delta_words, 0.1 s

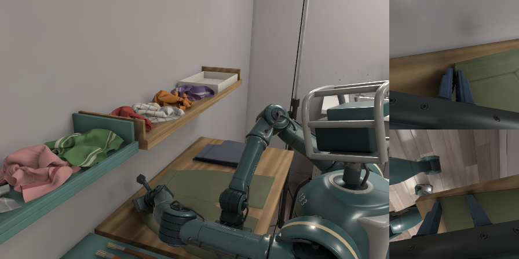R 110 694 777, 0 100 0, -92 0 39, 48. L -209 691 1081, -51 56 65, 78 0 62, 8. Base. Camera 1509, 0 33 94, 100 -1 0

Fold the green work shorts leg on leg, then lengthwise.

R left 1 away 1 tipaway 0 close 2 L left 1 down 1 away 1 open 1 B500500500
